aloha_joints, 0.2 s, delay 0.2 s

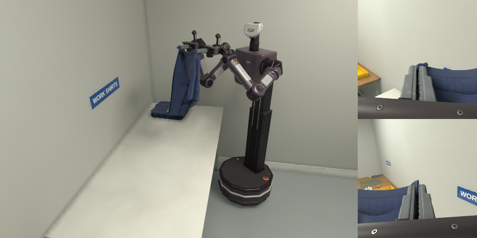R joints 53 1 0 113 -40 -66 39, 633 -125 1550, 96 25 7, 25 -97 1, 4. L joints 70 19 -45 112 9 -79 39, 613 41 1549, 100 -6 7, -6 -100 -1, 3. Torso joints 874. Base. Camera 1552 1328 1909, -46 -76 -47, -84 53 -4
[1.230, 0.336, -0.784, 1.953, 0.161, -1.385, 0.672, 0.03, 0.930, 0.015, -0.005, 1.966, -0.702, -1.153, 0.679, 0.04, 0.874, 0.000, 0.000, 0.000]

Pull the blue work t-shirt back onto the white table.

[1.233, 0.339, -0.788, 1.953, 0.163, -1.387, 0.674, 0.00, 0.930, 0.012, -0.002, 1.966, -0.708, -1.154, 0.679, 0.02, 0.874, 0.000, 0.000, 0.000]
